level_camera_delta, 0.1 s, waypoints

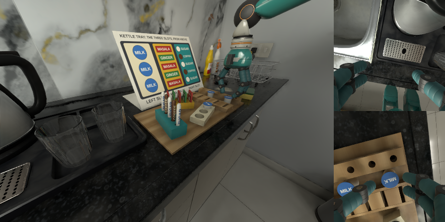R 245 152 416, 2 100 -5, 47 -5 -88, 41, tips 0 -30 145, 12 28 146, -12 29 146. L -349 -5 20, 0 100 1, 66 -1 75, 70, tips 0 44 146, 12 -42 147, -12 -42 147. Base. Head -38 30. Camera 214, 0 50 87, 100 0 0

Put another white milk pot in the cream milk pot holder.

R500514500500500500485t500506500i500495500m500494500 L500501500501500501499t500500500i500500500m500500500 B500500500 E504497
